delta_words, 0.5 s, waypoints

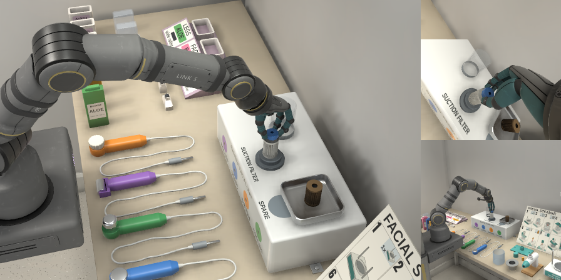R 116 878 928, -2 100 -1, 87 3 49, 18, tips 10 23 104, 18 52 106, 3 55 105. Base. Camera 960, -1 70 72, 100 1 0

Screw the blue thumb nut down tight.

R right 2 up 2 near 3 cw 67 tipright 1 close 14t506517495i500489496m500495498 B500500500
